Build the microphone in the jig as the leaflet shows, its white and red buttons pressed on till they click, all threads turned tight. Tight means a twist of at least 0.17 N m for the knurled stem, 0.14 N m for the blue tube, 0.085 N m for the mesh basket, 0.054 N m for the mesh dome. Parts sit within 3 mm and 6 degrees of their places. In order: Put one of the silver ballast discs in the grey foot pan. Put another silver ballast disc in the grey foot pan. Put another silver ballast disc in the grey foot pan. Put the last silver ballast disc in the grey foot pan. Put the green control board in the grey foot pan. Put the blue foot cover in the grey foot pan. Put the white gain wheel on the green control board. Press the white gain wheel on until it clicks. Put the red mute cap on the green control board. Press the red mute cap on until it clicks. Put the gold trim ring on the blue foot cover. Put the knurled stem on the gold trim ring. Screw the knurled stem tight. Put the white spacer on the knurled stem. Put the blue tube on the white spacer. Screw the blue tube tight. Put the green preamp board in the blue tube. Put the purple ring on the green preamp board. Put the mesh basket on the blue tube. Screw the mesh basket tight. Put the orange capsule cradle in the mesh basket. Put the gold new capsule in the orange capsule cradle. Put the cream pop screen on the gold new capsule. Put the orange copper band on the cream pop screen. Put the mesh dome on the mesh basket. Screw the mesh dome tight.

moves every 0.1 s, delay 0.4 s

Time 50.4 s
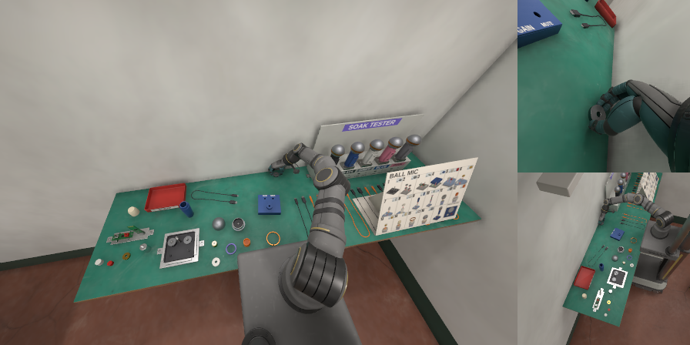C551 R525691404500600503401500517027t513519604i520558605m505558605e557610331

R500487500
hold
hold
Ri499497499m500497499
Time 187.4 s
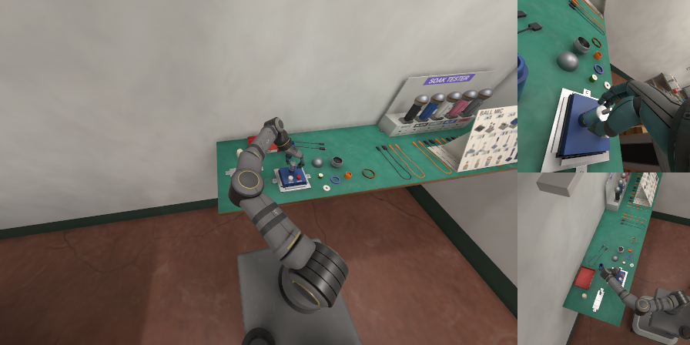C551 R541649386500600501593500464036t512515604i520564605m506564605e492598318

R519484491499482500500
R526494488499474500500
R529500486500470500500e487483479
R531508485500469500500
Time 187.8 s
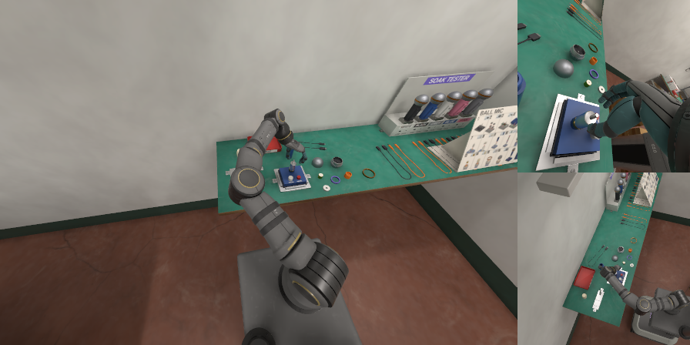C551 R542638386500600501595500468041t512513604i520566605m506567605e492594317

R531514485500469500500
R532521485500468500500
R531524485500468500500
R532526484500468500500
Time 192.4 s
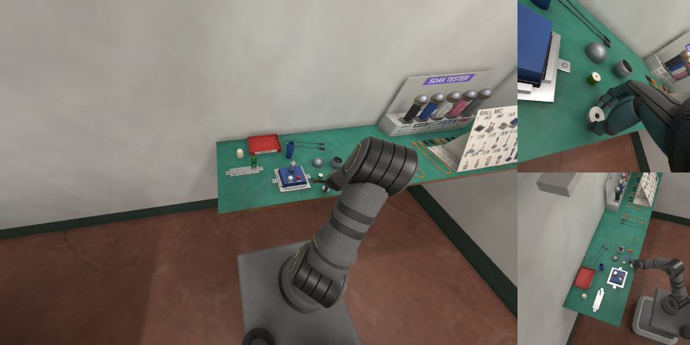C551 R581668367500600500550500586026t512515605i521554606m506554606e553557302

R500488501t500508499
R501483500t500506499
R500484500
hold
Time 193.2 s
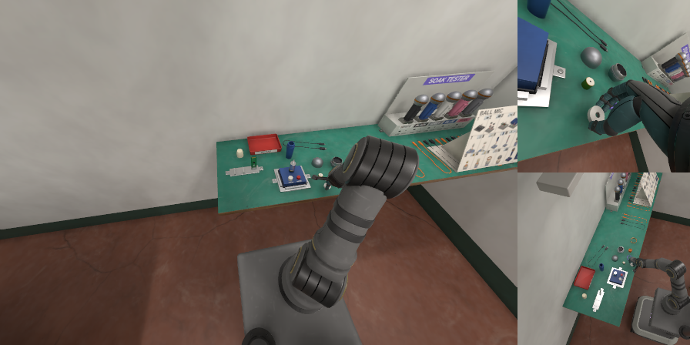C551 R581663367500600500550500586025t512517605i521555605m506555606e550554299

R478479516500492500500
R469472522500489500500
R461466526500486499500
R456461528500484499500
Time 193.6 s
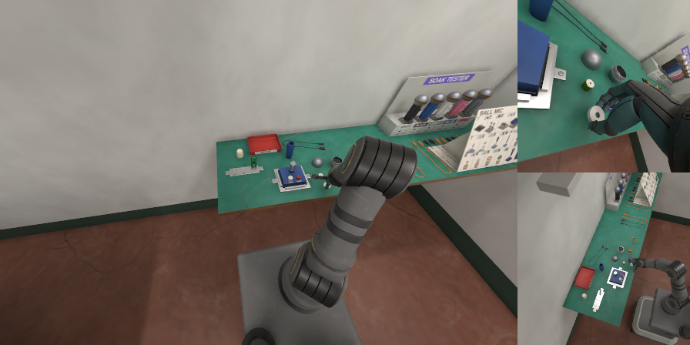C551 R579661368500600500548500587025t512517605i521555605m506555606e548553299

R452459527500483499500
R450460525500484499500
R451467521500485499500
R454475518500486499500
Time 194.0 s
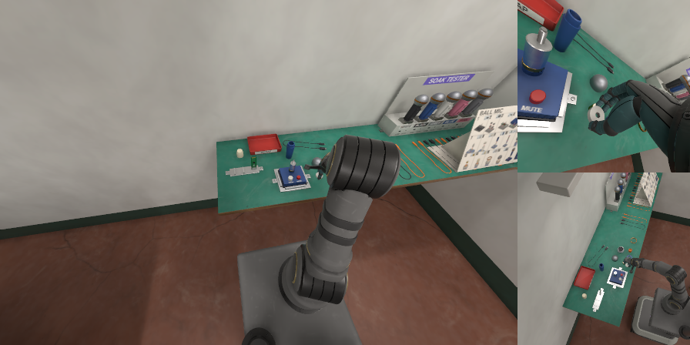C551 R566649377501600500533499594025t512517605i521555605m506555606e538551297

R464484513500488500500
R474491509500491500500
R486496505
hold
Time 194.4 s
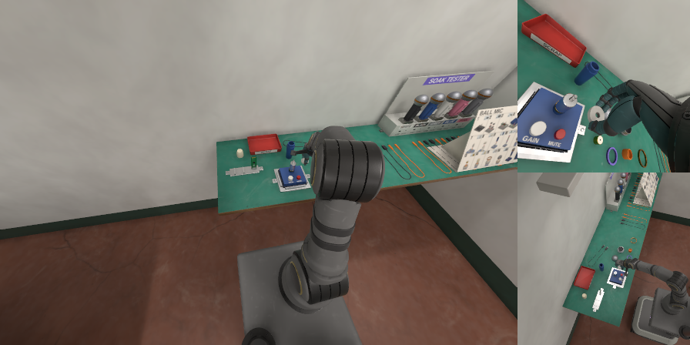C551 R548636385502600501514499599025t512517605i521555605m506555606e532549293

hold
hold
hold
hold
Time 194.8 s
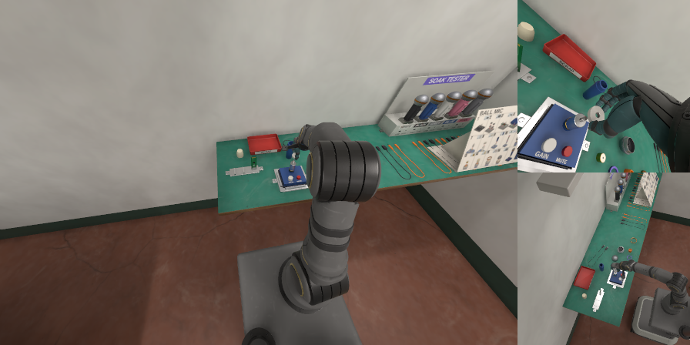C551 R541634387503600501506499600025t512517605i521555605m506555606e531549293

Rt502506499m499496498
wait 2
R499507499
R499513499501500499500
R499516499t500507499m500498500
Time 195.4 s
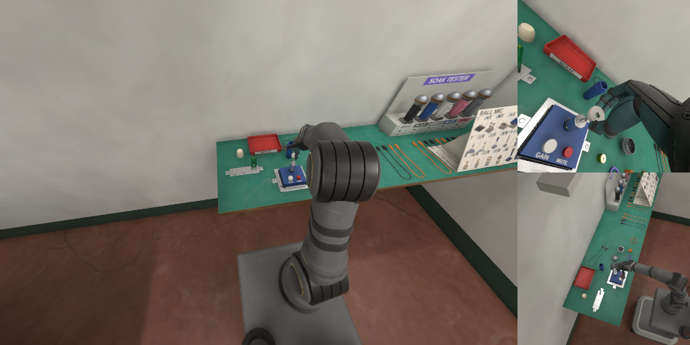C551 R541634387502600501506499600025t513517605i521555605m505554605e531549293

R500514500
R500511500
R501508500
R501509500
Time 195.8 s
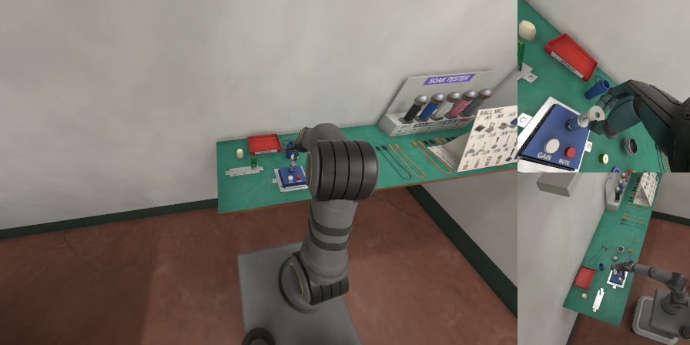C551 R541638387503600502506498600025t513517605i521555605m505554605e530550294

R501510500
R500510501
R500508500
R500505500
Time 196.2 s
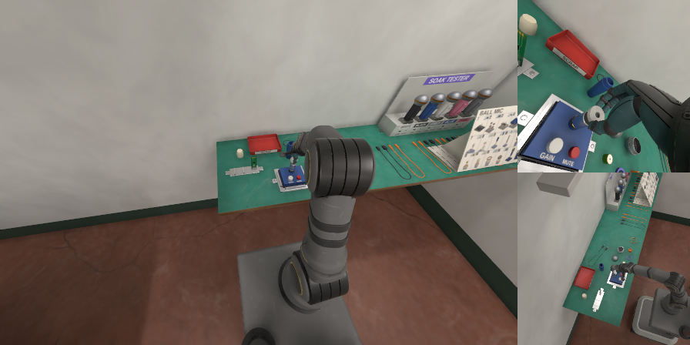C551 R541642387503600502506498600025t513517605i521555605m505555605e531550296

hold
Rt499507499m500497499
hold
hold
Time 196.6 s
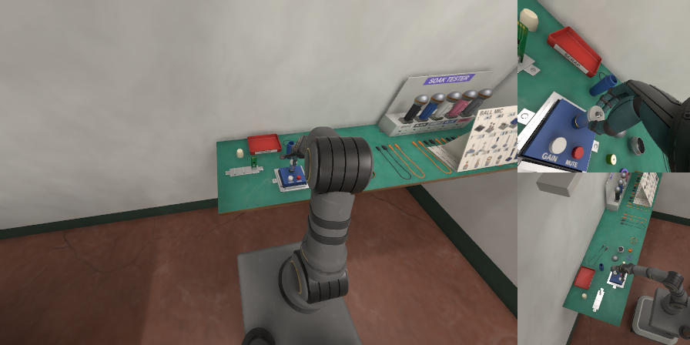C551 R541645387503600502506498600025t513517605i521555605m505555605e531551298

Rt500503500i499498500m500499500
Rt501500500i500501500m500499500
Rt501499500m500501500
Rt501498500i500502500m500502500
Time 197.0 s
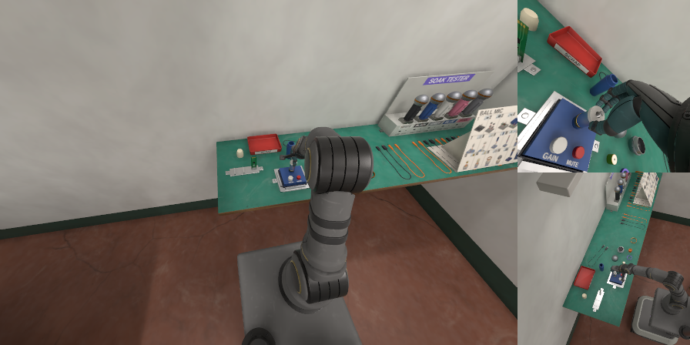C551 R541645387503600502506498600025t512517605i521555605m505555605e531551298

Rt500498500i500502500m500503500
Rt500497500i500503500m500503500
Rt500496500i500508500m500509500
Rt500498500
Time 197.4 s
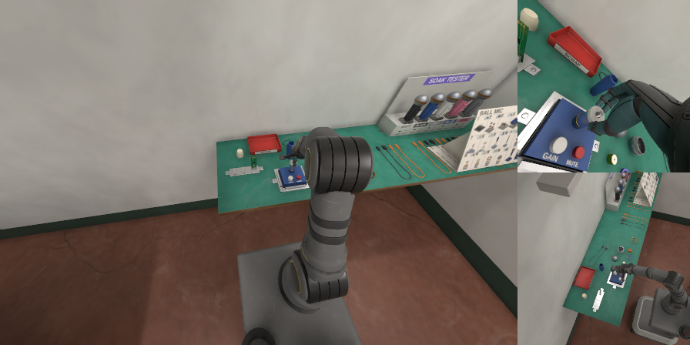C551 R541645387503600502506498600028t513515605i520556605m505556606e531551298

Rt501500500
Rt500501500
hold
hold
hold
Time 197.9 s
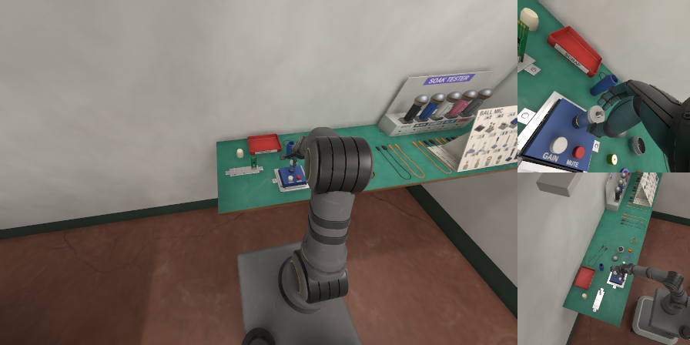C551 R541645387503600502506498600039t512512605i520564605m505564606e531551298

hold
R500498501
R500492501e498492501
R500483500e498483501
R501475500e499476500
R501470500e499474497
R500470501e499475497
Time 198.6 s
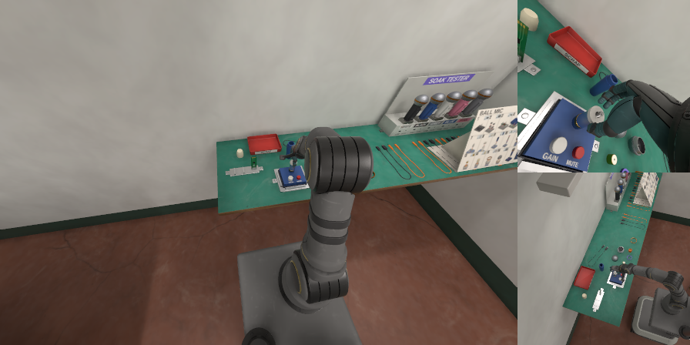C551 R541644387503600502506498600039t513513605i520565605m505566606e531551298

R500474500e499476499
R500476500e500476500
R501477500e500476501
R501478501e501476502
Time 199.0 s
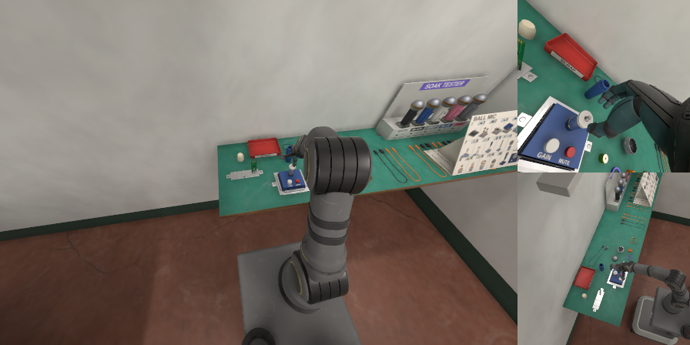C551 R541643387503600502506498600039t513513605i520565605m505566606e530551297

R501484500e501479504
R500492500
hold
hold
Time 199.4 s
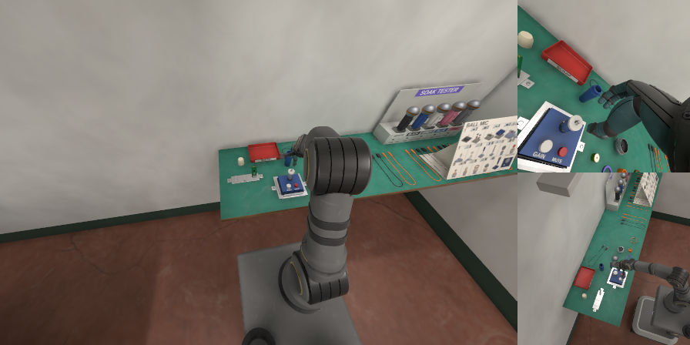C551 R541643387503600502506498600039t513513605i520565605m505566606e530551297

hold
hold
R501503507500498501500t500497500i500504500m500503500
R501507515499495501500t500494500i500506500m500506500
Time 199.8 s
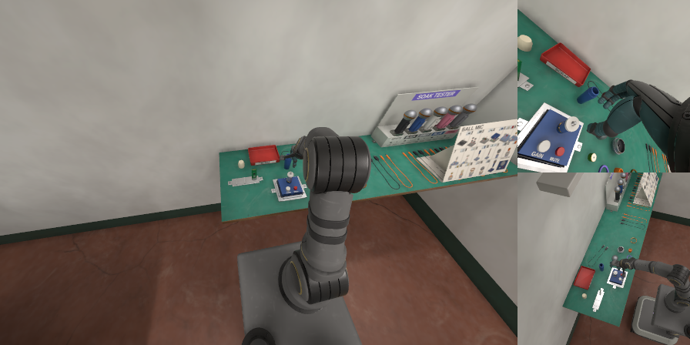C551 R541645387503600502506498600039t513513605i520565605m505566606e531551298

R503513527499490501500
R502518537499487501500
R503523547500484501500
R503525552500482501500
R504524551500482502500
